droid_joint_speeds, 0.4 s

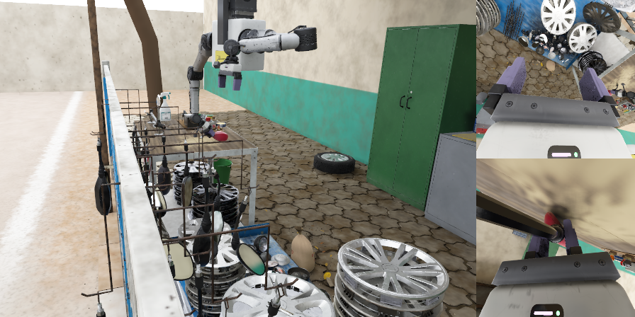R joints -16 57 -68 69 91 -45 -28, -104 -462 929, -63 27 -72, 17 -87 -47, 28. L joints 16 93 -24 136 83 -79 -127, 328 398 1396, 8 -2 -100, 11 -99 3, 94. Torso joints 742. Base. Camera 1296 1820 1584, -56 -77 -30, -81 58 2

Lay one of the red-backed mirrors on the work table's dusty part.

[0.03, -0.14, 0.02, -0.23, 0.04, -0.04, -0.12, 0.49, 0.00, 0.00, 0.00, 0.00, 0.00, 0.00, 0.00, 0.00, 0.000, 0.000, 0.000, 0.000]
